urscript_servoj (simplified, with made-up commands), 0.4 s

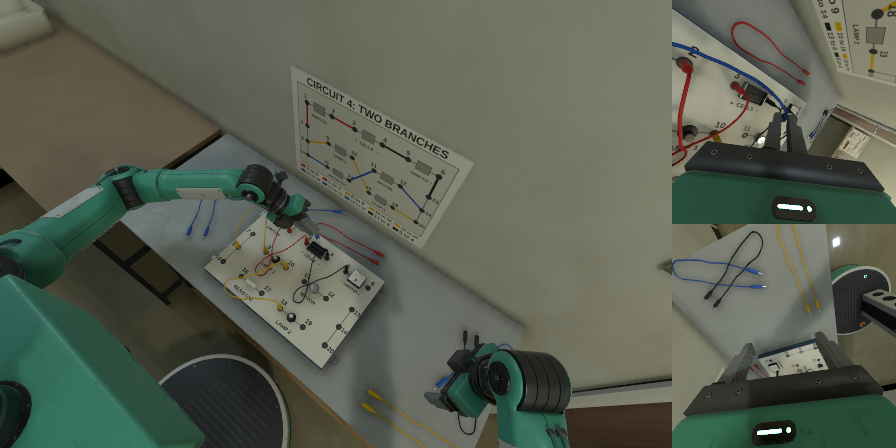R joints 77 80 -62 114 101 -97 -46, 474 -427 254, 3 17 -98, -99 17 0, 90. L joints 58 33 -61 105 -110 63 -92, 611 15 141, 27 -62 -74, 34 -65 68, 9. Torso joints 598. Base. Camera 262 -276 898, 45 28 -84, 61 -79 6
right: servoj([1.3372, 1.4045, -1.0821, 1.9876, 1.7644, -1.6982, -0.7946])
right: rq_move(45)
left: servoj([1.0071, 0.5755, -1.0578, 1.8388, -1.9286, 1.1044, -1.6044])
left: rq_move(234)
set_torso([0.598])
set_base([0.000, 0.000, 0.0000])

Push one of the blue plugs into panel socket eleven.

left: servoj([1.0746, 0.5727, -1.1853, 1.9900, -2.1019, 1.1590, -1.8079])
left: rq_move(255)
set_base([0.000, 0.000, -0.0004])
